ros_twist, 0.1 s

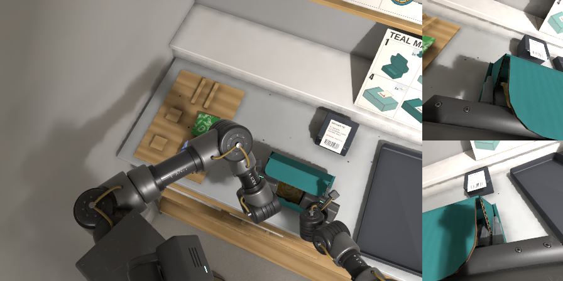R 637 -67 114, 76 24 -60, 27 -96 -4, 2. L 571 125 113, 74 28 -61, 38 -92 4, 2. Base. Camera 69 -204 1574, 27 33 -90, 70 -71 -5

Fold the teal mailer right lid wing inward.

right_twist: {linear: {x: 0.000, y: 0.000, z: 0.000}, angular: {x: 0.00, y: 0.00, z: 0.00}}
right_gripper: {position: 0.000}
left_twist: {linear: {x: -0.003, y: -0.002, z: -0.004}, angular: {x: 0.00, y: 0.00, z: 0.00}}
left_gripper: {position: 0.000}
cmd_vel: {linear: {x: 0.000, y: 0.000}, angular: {z: 0.00}}
